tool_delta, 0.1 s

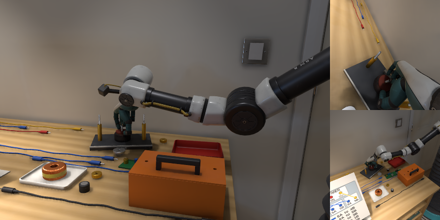R -140 282 811, 0 100 0, -50 0 86, 29, tips 15 16 107, 16 78 107, 6 43 74, -10 40 66, -21 39 60. Base. Camera 1138, 1 23 97, 100 -3 0

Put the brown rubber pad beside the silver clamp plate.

R500500502500500500495t501505500i500495501m500500500r500500500l500500500 B500500500
